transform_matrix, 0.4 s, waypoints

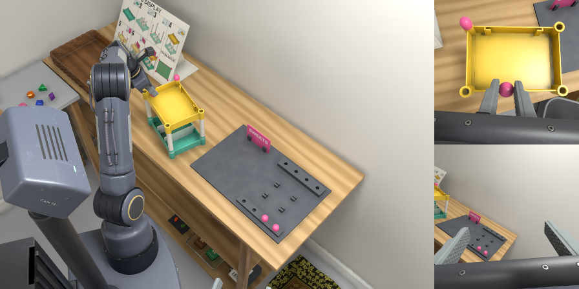R 300 -157 447, 60 80 -7, 74 -52 43, 110. L 227 666 261, 44 7 -90, 18 -98 1, 21. Base. Camera 174 -429 1327, 16 59 -79, 97 -26 0
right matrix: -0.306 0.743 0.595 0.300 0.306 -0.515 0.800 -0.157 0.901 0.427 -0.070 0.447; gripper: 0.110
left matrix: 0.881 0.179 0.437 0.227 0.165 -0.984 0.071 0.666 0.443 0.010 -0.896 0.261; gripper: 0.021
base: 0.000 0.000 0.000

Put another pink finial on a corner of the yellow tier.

right matrix: -0.306 0.743 0.595 0.300 0.306 -0.516 0.800 -0.157 0.902 0.427 -0.069 0.447
left matrix: 0.784 0.491 0.380 0.167 0.444 -0.871 0.209 0.718 0.434 0.005 -0.901 0.251; gripper: 0.000
